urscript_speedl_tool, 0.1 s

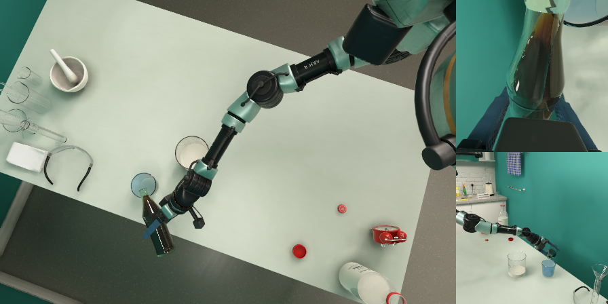R -222 970 -80, -59 60 -55, 48 80 36, 59. Camera 1043, 0 99 16, 100 0 0

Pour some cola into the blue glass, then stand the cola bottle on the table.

speedl(in_tool([-0.006, -0.025, -0.012, 0.12, -0.10, 0.14]), a=5)
rq_move(100)
